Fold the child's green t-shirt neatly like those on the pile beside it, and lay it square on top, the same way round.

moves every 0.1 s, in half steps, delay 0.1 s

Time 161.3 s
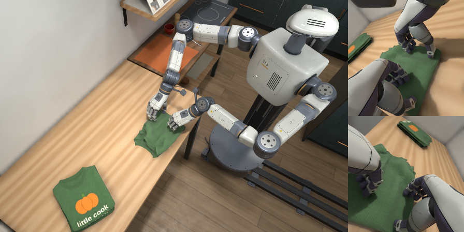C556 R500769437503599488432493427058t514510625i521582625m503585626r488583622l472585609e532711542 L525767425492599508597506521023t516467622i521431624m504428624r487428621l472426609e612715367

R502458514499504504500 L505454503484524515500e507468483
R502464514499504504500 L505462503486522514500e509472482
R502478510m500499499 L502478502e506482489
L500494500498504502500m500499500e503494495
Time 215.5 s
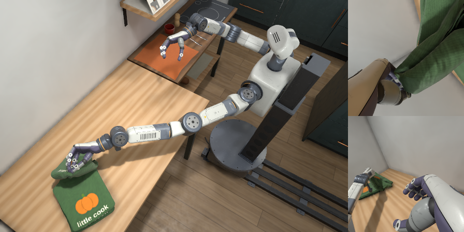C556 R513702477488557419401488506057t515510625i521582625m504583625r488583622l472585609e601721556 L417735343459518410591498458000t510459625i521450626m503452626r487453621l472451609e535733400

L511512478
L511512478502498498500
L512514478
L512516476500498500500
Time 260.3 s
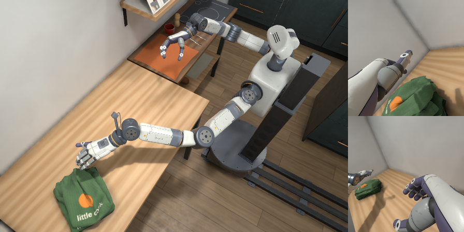C556 R513702477488557419401488506057t515510625i521582625m504583625r488583622l472585609e601721556 L431738357459588478577547543000t565404580i521403625m504403625r488406622l468398603e547735384

hold
L493508497
L489516494
L483520493498498502500
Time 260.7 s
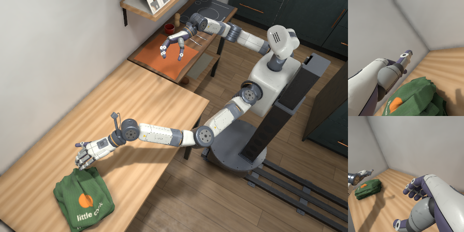C556 R513702477488557419401488506057t515510625i521582625m504583625r488583622l472585609e601721556 L430739357459588477578547542000t565404580i521403625m504403625r488406622l468398603e547735385

L480522489
L478526489498500502500
L478528488498500502500
L476530488499500504500
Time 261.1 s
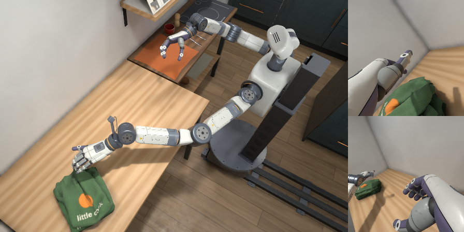C556 R513702477488557419401488506057t515510625i521582625m504583625r488583622l472585609e601721556 L425744355458587476577548542000t565404580i521403625m504403625r488406622l468398603e544734388

L476532488499500504500
L478536488
L478538489498498502500
L480538489497498505500
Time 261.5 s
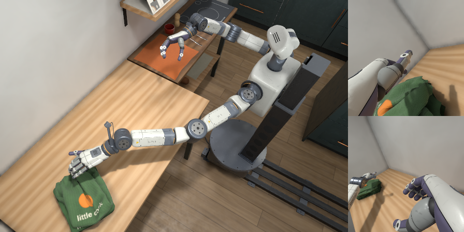C556 R513702477488557419401488506057t515510625i521582625m504583625r488583622l472585609e601721556 L421751352456586476576550542000t565404580i521403625m504403625r488406622l468398603e540734392

L482538491
L487540492499500504500
L491540495
L495540497498498502500
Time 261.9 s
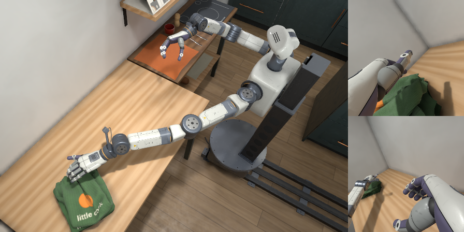C556 R513702477488557419401488506057t515510625i521582625m504583625r488583622l472585609e601721556 L417760350453585474574553542000t565404580i521403625m504403625r488406622l468398603e535737399

L498536500498498502500
L500534500498500502500
L502532500498500502500
L502528502498500502500
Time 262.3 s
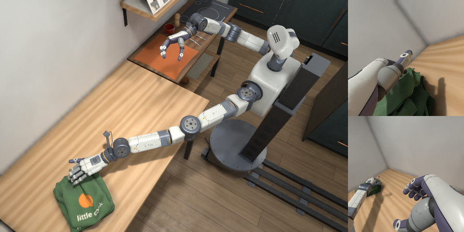C556 R513702477488557419401488506057t515510625i521582625m504583625r488583622l472585609e601721556 L417766350452584473573555542000t565404580i521403625m504403625r488406622l468398603e536739399

L502522502
L505512503
L507502507502500498500
L509498505503500495500
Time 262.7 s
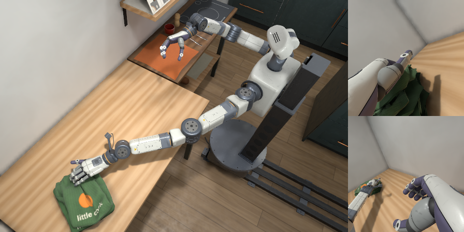C556 R513702477488557419401488506057t515510625i521582625m504583625r488583622l472585609e601721556 L417770351452583472572555541000t565404580i521403625m504403625r488406622l468398603e538741395

L509498507503500495500
L509498507503500495500
L509496507503500495500
L507494507503500495500
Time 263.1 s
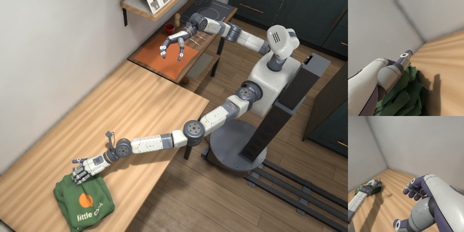C556 R513702477488557419401488506057t515510625i521582625m504583625r488583622l472585609e601721556 L419770352455585474574552543000t565404580i521403625m504403625r488406622l468398603e540740392

L507494507501500496500
L507492505501500496500
L507492503503500495500
L507490505503500495500
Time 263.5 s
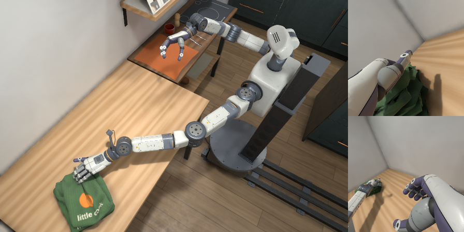C556 R513702477488557419401488506057t515510625i521582625m504583625r488583622l472585609e601721556 L421768354457587476576549543000t565404580i521403625m504403625r488406622l468398603e542739391

L507490505503500495500
L507490505501500496500
L507492505501500496500
L507492505503500495500
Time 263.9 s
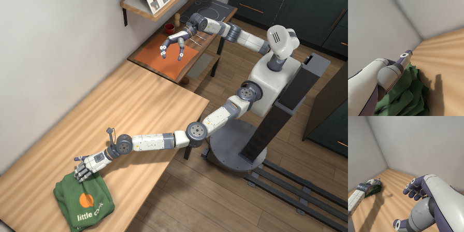C556 R513702477488557419401488506057t515510625i521582625m504583625r488583622l472585609e601721556 L423766355460589477577546544000t565404580i521403625m504403625r488406622l468398603e542738390

L507490505503500495500
L507490507503500495500
L507490505
L507492505501500496500
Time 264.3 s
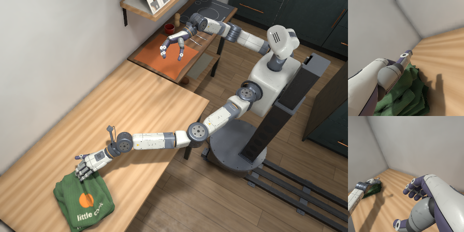C556 R513702477488557419401488506057t515510625i521582625m504583625r488583622l472585609e601721556 L424765356463590479578543545000t565404580i521403625m504403625r488406622l468398603e543738389

L507494507503500495500
L508494509503500495500
L509494507501500496500
L509494505501500496500
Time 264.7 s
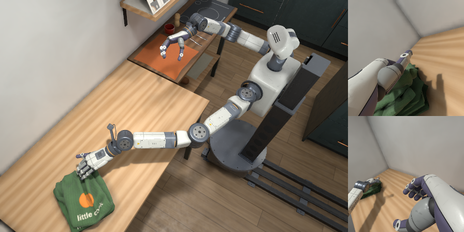C556 R513702477488557419401488506057t515510625i521582625m504583625r488583622l472585609e601721556 L426763357466592480580539546000t565404580i521403625m504403625r488406622l468398603e544737388

L509494505503500495500
L505496503
hold
L500500500
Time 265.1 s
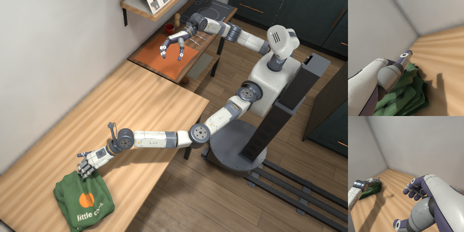C556 R513702477488557419401488506057t515510625i521582625m504583625r488583622l472585609e601721556 L427762358468593482580537546000t565404580i521403625m504403625r488406622l468398603e544737388

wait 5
Lt504506503i500499500
Lt512530520i500497500m500498500r500498500
Lt500562537i500495500m500494500r500494500l501499499
Lt466585540i500495499m500492500r500492500l503498499
Lt447576524i500495499m500493500r500492500l503498499
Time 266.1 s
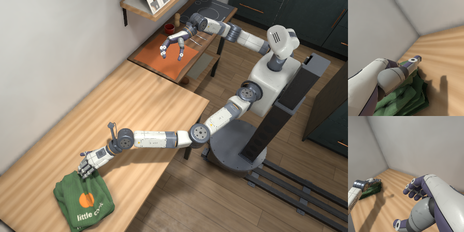C556 R513702477488557419401488506057t515510625i521582625m504583625r488583622l472585609e601721556 L427762358468593481580537546018t575433600i521399625m504400625r488404622l468398604e544737388

Lt452547507r500493500l502497498
Lt475524498l501498499
Lt488510497
hold
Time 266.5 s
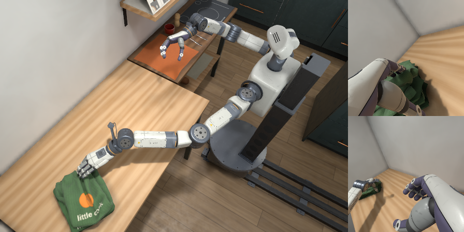C556 R513702477488557419401488506057t515510625i521582625m504583625r488583622l472585609e601721556 L427762358468593481580537546096t520508625i521396625m504394625r488394622l471396602e544737388

Lt497494501i500505501m500505500r500505500l501503502
Li500505501
Lt500493501m500505500
Lm500505500r500504499l500503502
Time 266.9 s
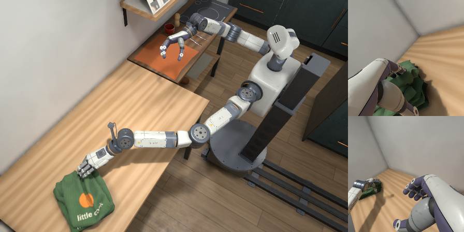C556 R513702477488557419401488506057t515510625i521582625m504583625r488583622l472585609e601721556 L427762358468593481580537546091t515507624i521403627m504398625r488398622l472398604e544737388

Lt500498500m500505500l500504502
Li500496498m500505500r500504500
Li500492498m500505500r500506500
Lt500499499m500505500l500502501
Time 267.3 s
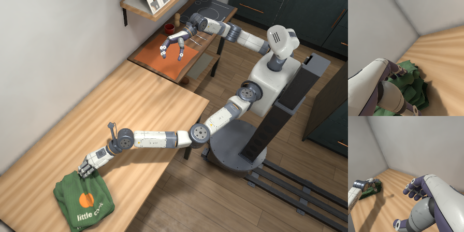C556 R513702477488557419401488506057t515510625i521582625m504583625r488583622l472585609e601721556 L427762358468593481580537546084t515503625i521405627m504403625r488402621l472402606e544737388

L500498500t500496500i500493498m500505500r500505500
Lt500495500m500505500r500505500l501502501
Lt500495500m500505500r500505500l501503501
Lt500496500m500505500r500505500l500504502
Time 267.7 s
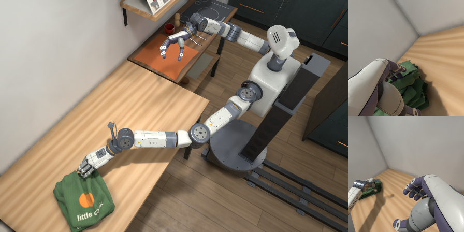C556 R513702477488557419401488506057t515510625i521582625m504583625r488583622l472585609e601721556 L427762358468593482580537546082t515500625i521397625m504410625r488409621l472404607e544737388

Lt500496500m500505500r500505500l500503501
Lt500496500m500505500r500505500l500508502
Lt500496500m500505500r500505500l500508501
Lt500496500m500505500r500505500l500507501
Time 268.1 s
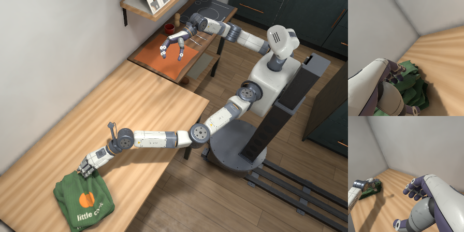C556 R513702477488557419401488506057t515510625i521582625m504583625r488583622l472585609e601721556 L427762358468593482580537546073t515494625i521396625m504417625r488416621l472412609e544737388

Lt500496500m500505500r500505500l500505500
Lt500496500m500505500r500505500l500505500
Lt500496500m500505500r500505500
Lt500496500m500505500r500505500l500504500
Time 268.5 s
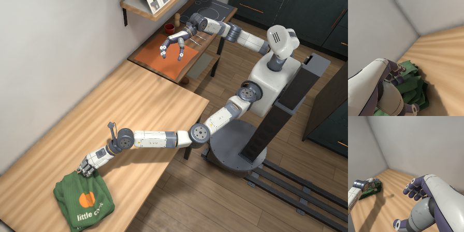C556 R513702477488557419401488506057t515510625i521582625m504583625r488583622l472585609e601721556 L427762358468593481580537546066t515490625i521396625m504422625r488422621l472419609e544737388

Lt500496500m500505500r500505500l500505500
Lt500496500m500505500r500505500
Lt500496500m499505500r500505500l500504500
Lt500496500m499505500r500505500l500505500
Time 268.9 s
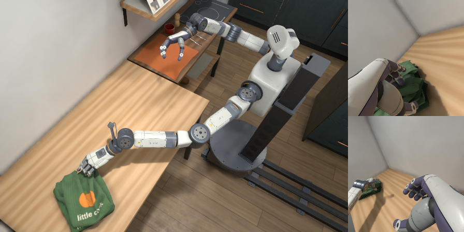C556 R513702477488557419401488506057t515510625i521582625m504583625r488583622l472585609e601721556 L427762358468593481580537546057t515485625i521396625m504429625r488429621l472425609e544737388

Lt500496500m500505500r500505500l500505500
Lt500496500m500505500r500505500l500505500
Lt500496500m500505500r500505500l500505500
Lt500496500m500505500r500505500l500505500
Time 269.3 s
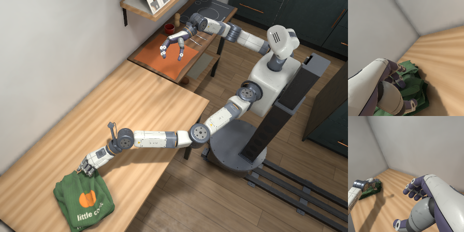C556 R513702477488557419401488506057t515510625i521582625m504583625r488583622l472585609e601721556 L427762358468593481580537546049t515480625i521396625m504435625r488435622l472431609e544737388

Lt500496500m500505500r500505500l500506500
Lt500496500m500506500r500505500l500506500
Lt500496500m500506500r500505500l501506500
Lt500495500m500506500r500505500l501506500
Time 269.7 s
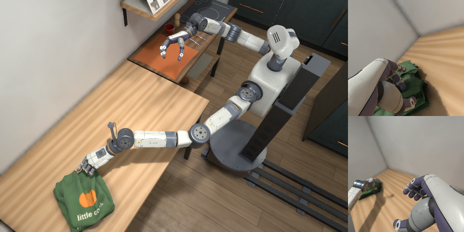C556 R513702477488557419401488506057t515510625i521582625m504583625r488583622l472585609e601721556 L427762358468593481580537546041t515475625i521396625m504442626r488441622l472438609e544737388

Lt500495500m500506500r500505500l500506500
Lt500495500m500506500r500505500l500506500
Lt499495500m500506500r500505500l500506500
Lt499495500m500505499r500505500l500506500
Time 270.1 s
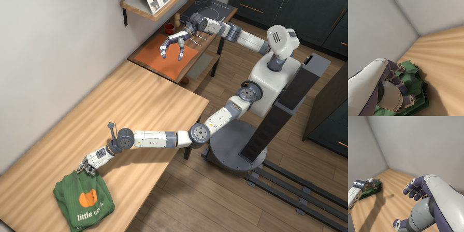C556 R513702477488557419401488506057t515510625i521582625m504583625r488583622l472585609e601721556 L427762358468593481580537546032t516470625i521396625m504449626r488447622l472446610e544737388

Lt500495500r500505500
Lt500495500
Lt500494500
Lt500494499
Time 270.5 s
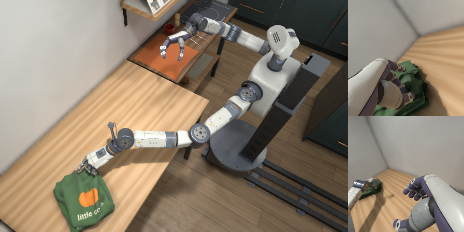C556 R513702477488557419401488506057t515510625i521582625m504583625r488583622l472585609e601721556 L427762358468593481580537546026t515465625i521396625m504452626r488452622l472451610e544737388

Lt500493499
Lt500492499
hold
Lt500492499
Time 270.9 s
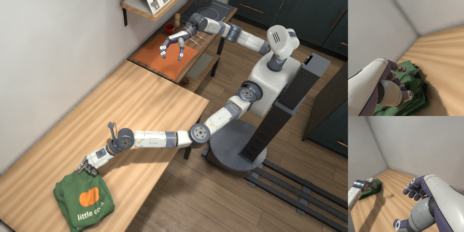C556 R513702477488557419401488506057t515510625i521582625m504583625r488583622l472585609e601721556 L427762358468593481580537546023t515461625i521396625m503450627r488453622l472451610e544737388

Lt500496498i500501500r499490501l499494501
Lt502485494i500507502m501507497r500477500l501477500
Lt503474488i500513503m502511495
Lt503470485i500516503m502513493
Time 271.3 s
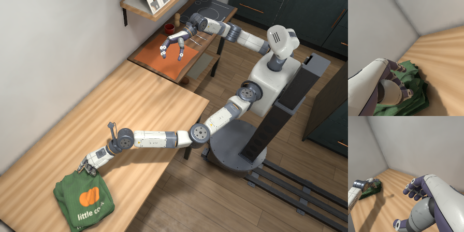C556 R513702477488557419401488506057t515510625i521582625m504583625r488583622l472585609e601721556 L427762358468593481580537546014t516455623i521401626m503450627r487438622l471437610e544737388

Lt502481489m501509495
Lt500492496
Lt496523512i500490497m499493504r500505500l500504500
Lt496522513
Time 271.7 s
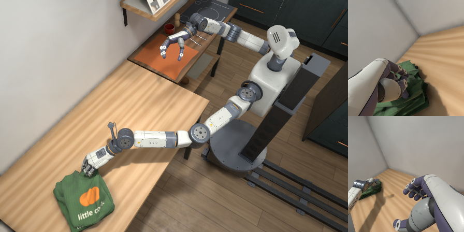C556 R513702477488557419401488506057t515510625i521582625m504583625r488583622l472585609e601721556 L427762358468593482580537546000t519432613i521414628m505460622r488430622l473428610e544737388

Li500492497r500506500l500504500
Lt498507503i500501499r500506500l500505500
Li500504500r500506500l500505500
Li500505500r500506500l500506500
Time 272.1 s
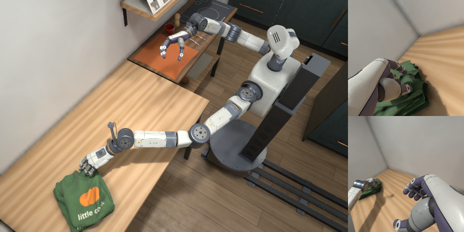C556 R513702477488557419401488506057t515510625i521582625m504583625r488583622l472585609e601721556 L427762358468593481580537546005t517450624i521405625m504455624r488437622l473433610e544737388

Li500505500r500506500l500506500
Li500505500r500506500l500506500
Li500505500r500506500l500506500
Li500505500r500506500l500506500
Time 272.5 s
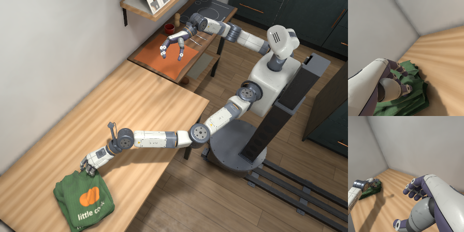C556 R513702477488557419401488506057t515510625i521582625m504583625r488583622l472585609e601721556 L427762358468593481580537546002t517450624i521412625m504455624r488446622l472442610e544737388

Li500505500r500506499l500506499
Li500505500l500506499
Li500505500
Li500505500
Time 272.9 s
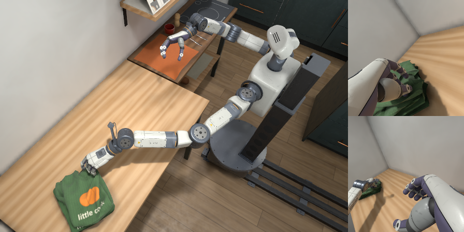C556 R513702477488557419401488506057t515510625i521582625m504583625r488583622l472585609e601721556 L427762358468593481580537546000t517450624i521419625m504455624r488452621l472450609e544737388

Li500505500r500501500
Li500505500
Li500505500
Li500505500
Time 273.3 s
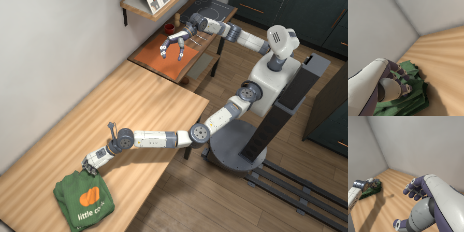C556 R513702477488557419401488506057t515510625i521582625m504583625r488583622l472585609e601721556 L427762358468593481580537546000t517450624i521424625m504455624r488453621l472451609e544737388

L500498500t498510501i500514500m499484501r500486500l500493501
L500490500t499515501i500511500r500487500l500487501
L498480500500502502500i500507500
L498470500498504502500t499511500m501494500r500494500l500495499
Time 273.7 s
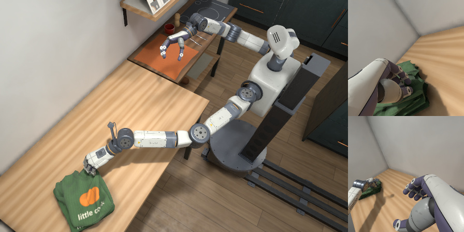C556 R513702477488557419401488506057t515510625i521582625m504583625r488583622l472585609e601721556 L427761358468593482580537546006t516460625i521438626m503441625r488442621l472442610e544737388

L498466500498504502500l500495499
L500462500498504502500
L500460500498504502500
L504458501498504502500
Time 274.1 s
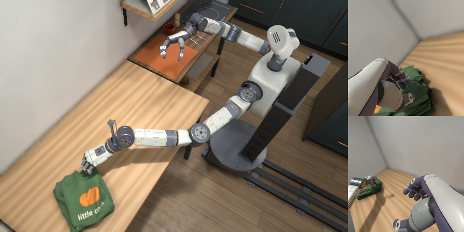C556 R513702477488557419401488506057t515510625i521582625m504583625r488583622l472585609e601721556 L427754358466592482581539544015t515468625i521438626m504438625r487437621l472435609e544736388

L511458502499504504500
L518458501499506504500
L522460500499506504500
L525462502498504502500
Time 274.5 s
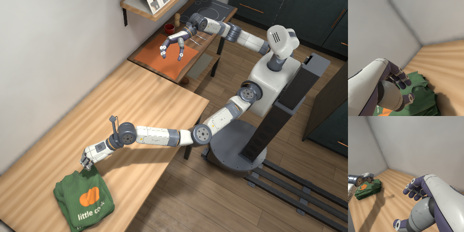C556 R513702477488557419401488506057t515510625i521582625m504583625r488583622l472585609e601721556 L429745358463591482582541540016t515468625i521438626m504438625r487437621l472435609e547736385

L529466503498504502500
L531468503498504502500
L533470501498504502500
L529472503498504502500
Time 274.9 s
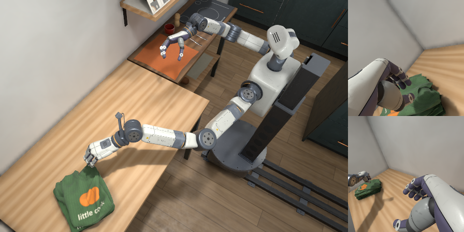C556 R513702477488557419401488506057t515510625i521582625m504583625r488583622l472585609e601721556 L434738359461590482582543538016t515468625i521438626m504438625r487437621l472435609e550736381

L527476504498504502500
L525480502498504502500
L521484503
hold
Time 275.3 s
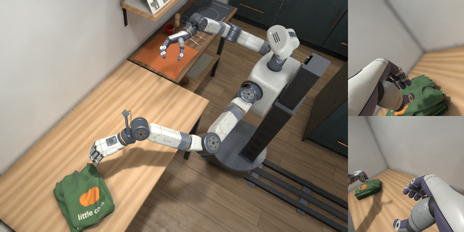C556 R513702477488557419401488506057t515510625i521582625m504583625r488583622l472585609e601721556 L440733359458589482582545535016t515468625i521438626m504438625r487437621l472435609e555737377

L502498502
hold
L500500500
hold
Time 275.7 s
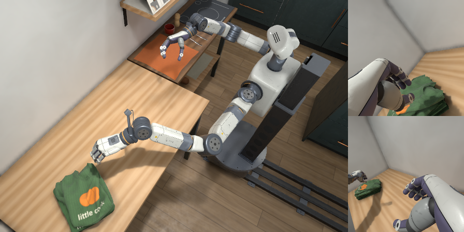C556 R513702477488557419401488506057t515510625i521582625m504583625r488583622l472585609e601721556 L441732359458589482582546535016t515468625i521438626m504438625r487437621l472435609e556737377

L498502498t500509500i500491500m500491500r500491500l501492500
L493508497
L489514498502500498500
L487518496
L487520496502500498500
